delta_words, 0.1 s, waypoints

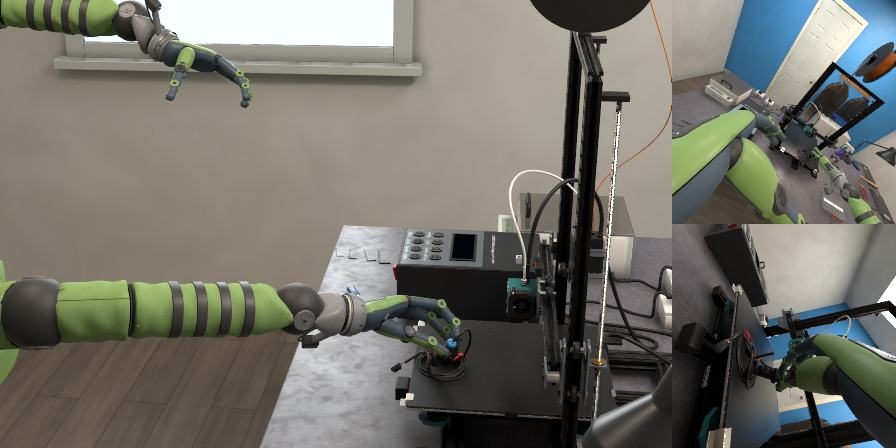R 149 827 1541, 76 62 -19, 49 -35 80, 13, tips 19 60 143, 25 86 146, 6 90 144. L -240 508 1951, 23 48 -85, -93 -14 -33, 118, tips 15 27 141, 23 -110 144, 6 -110 144. Camera 1732, -1 36 93, 100 1 0

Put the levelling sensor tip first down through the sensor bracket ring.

R right 3 up 10 away 8 tipnear 10 ccw 6 tipright 9 close 13t502510497i498490499m500499500 L up 1 tipaway 0
